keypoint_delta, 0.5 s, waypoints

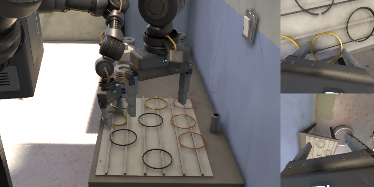R 43 325 559, 0 100 0, -90 0 -44, 110. L -92 678 1058, 19 96 -19, -44 -9 -89, 99. Base. Camera 700, 1 47 88, 100 -2 0

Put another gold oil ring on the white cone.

R499500500502499500502500500 L499435556525502507495497511 B500500500
